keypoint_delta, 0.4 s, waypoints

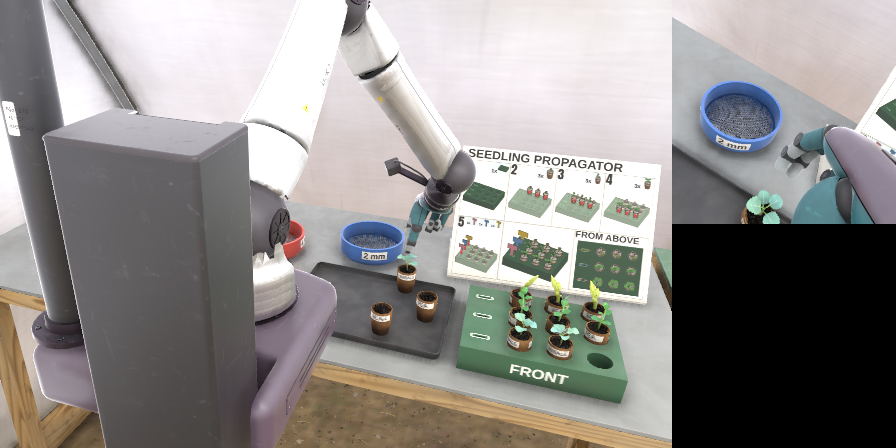R 173 534 1030, -24 97 5, 22 0 98, 52, tips 15 13 124, 24 80 126, 7 80 125, -10 40 66, -21 39 60. Base. Camera 662, 1 44 90, 100 -3 0

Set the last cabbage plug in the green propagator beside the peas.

R501567499498500496500500505t500499500i500500500m500500500r500500499l500500500 B500500500
